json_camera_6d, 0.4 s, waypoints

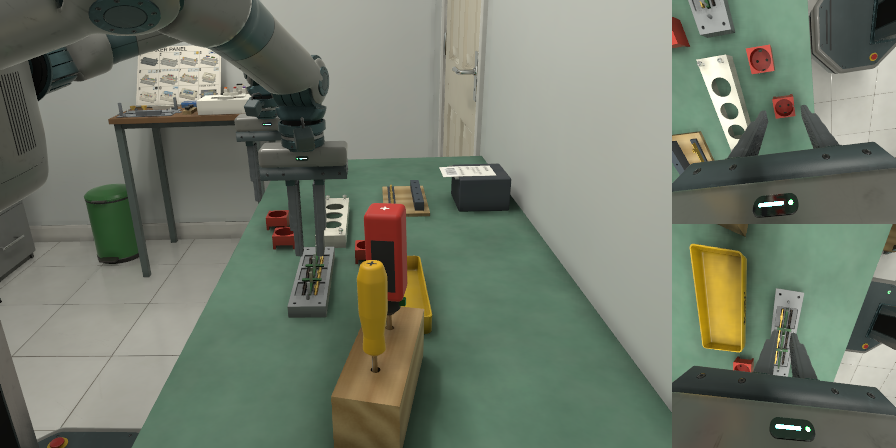R -41 36 889, 4 93 37, -100 2 7, 22. L -125 -63 1164, 5 93 37, -100 3 7, 63. Base. Camera 443, -4 -93 -37
{"right": {"position": [-0.041, 0.036, 0.889], "rotation": [-0.058, 0.377, -0.924, -0.997, 0.018, 0.070], "gripper": 0.022}, "left": {"position": [-0.125, -0.063, 1.164], "rotation": [-0.055, 0.372, -0.927, -0.997, 0.025, 0.070], "gripper": 0.063}, "base": [0.000, 0.000, 0.000]}

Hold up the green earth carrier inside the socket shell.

{"right": {"position": [-0.041, 0.036, 0.888], "rotation": [-0.058, 0.377, -0.925, -0.997, 0.018, 0.070], "gripper": 0.022}, "left": {"position": [-0.126, -0.069, 1.162], "rotation": [-0.055, 0.373, -0.926, -0.997, 0.022, 0.068], "gripper": 0.063}, "base": [0.000, 0.000, 0.000]}
